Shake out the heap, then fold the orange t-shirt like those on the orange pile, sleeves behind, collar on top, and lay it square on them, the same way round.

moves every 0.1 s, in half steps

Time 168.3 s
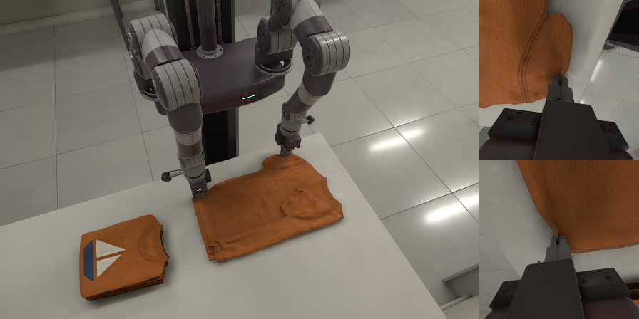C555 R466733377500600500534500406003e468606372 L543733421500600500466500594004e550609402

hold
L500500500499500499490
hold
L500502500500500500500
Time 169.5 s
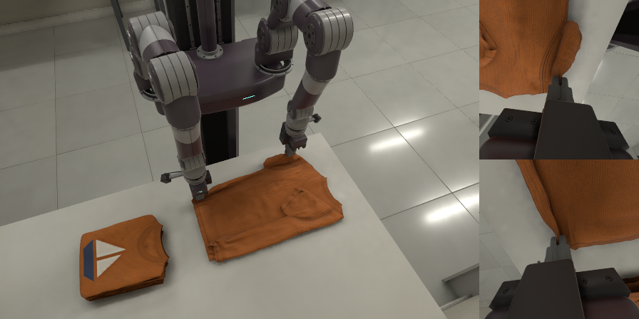C555 R466729373499600503533503406003e467602372 L545723413499600502466498594004e548597405

R505486488504500501500 L510470474504500501500
R504484490504500501500 L510470474504500501500
R504486487507500504500 L510474471506500503500
R504488487512500505500 L511476467507500504500
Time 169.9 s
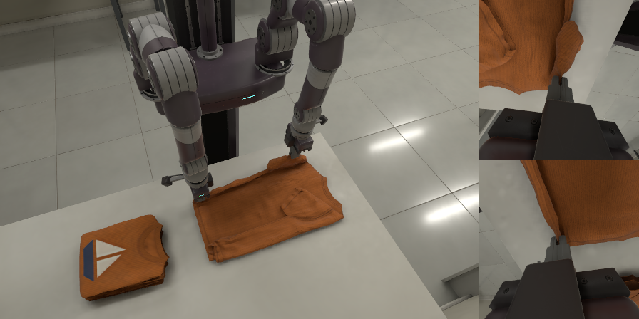C555 R467726371496600508533509406003e467599372 L548717407498600506466494594004e548590407

R505490486513500506500 L512476463509500502500
R506488484513500506500 L514478464509500502500
R506488484512500505500 L512478465509500502500
R506488487512500505500 L512478465507500504500
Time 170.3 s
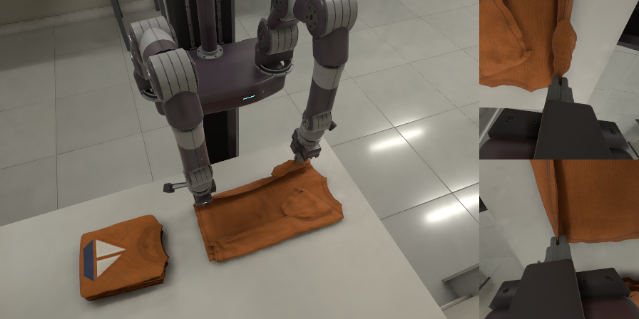C555 R469724367492598518533520408003e467599371 L551712398496599512466487593004e548587407

R505492488514500505500 L512488465507500504500
R504500487514500505500 L511502467509500502500
R506502484513500506500 L512508465509500502500
R505502486513500506500 L512508465509500502500
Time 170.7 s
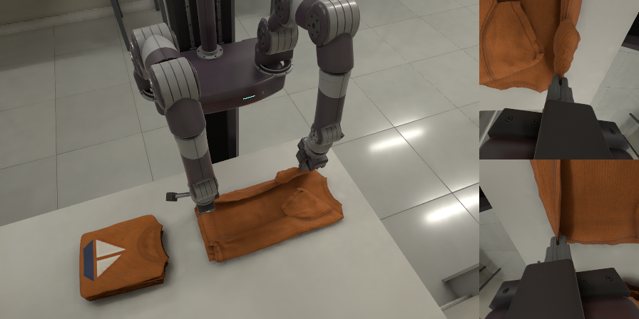C555 R470724363487595528532531410003e468602368 L554712390493598519467480592004e549590403

R505502486513500506500 L512508465507500504500
R504502487513500506500 L512508465507500504500
R505506486512500505500 L514516467509500502500
R505510486512500505500 L512524465509500502500
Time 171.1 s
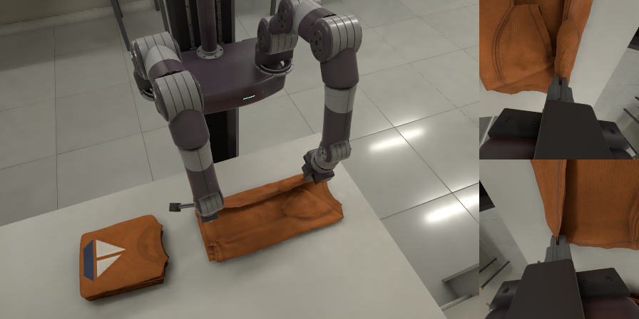C555 R471725360483591537530541414003e469608365 L557716383491596526467473590004e551596398

R505510486512500505500 L512528465507500504500
R505510486510500504500 L512530465506500503500
R504512490 L510530471
R503512494 L506528481
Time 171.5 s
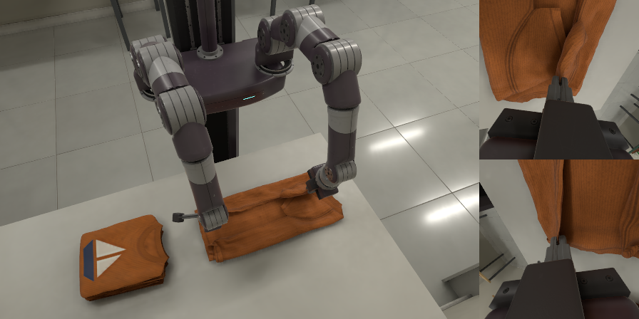C555 R472727357481588543529547416003e469615363 L559722376489595530468469589003e553607393

R501510496500500500500 L505528486
R501510496 L505526488
L503516494
Le505502483
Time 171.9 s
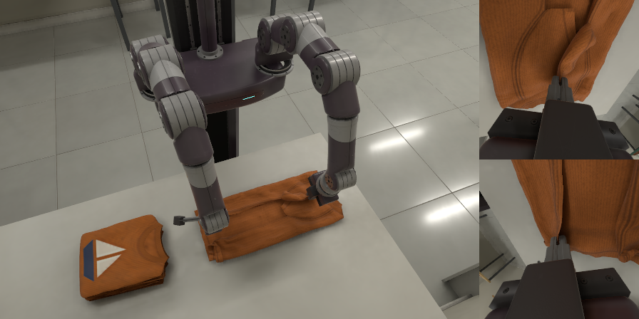C555 R473730356481588543529547417003e470618362 L560727373490595529468469589003e554613391

L499498501
L499498501
Le505498483
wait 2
L497498503
